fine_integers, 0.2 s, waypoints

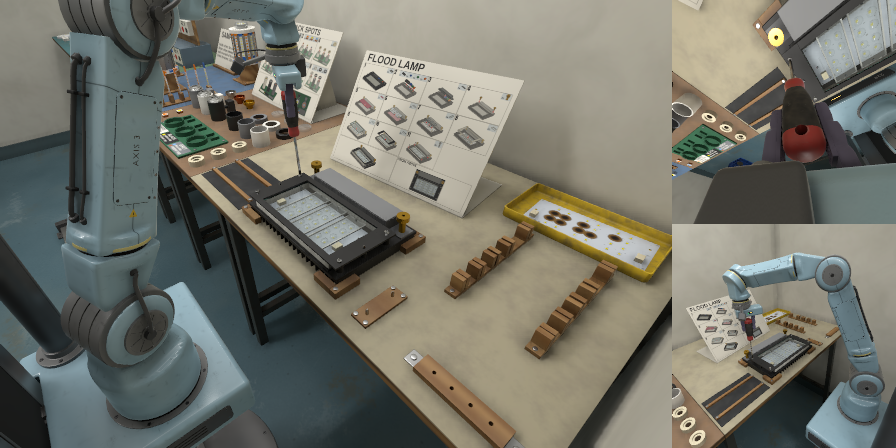R 504 204 220, 0 -1 -100, -40 -92 1, 31. Base. Camera 99 -479 499, 48 63 -61, 78 -63 -3
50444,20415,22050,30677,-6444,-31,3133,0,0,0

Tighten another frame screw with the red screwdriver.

51912,20006,21850,25139,-18792,16,2526,1,64,0
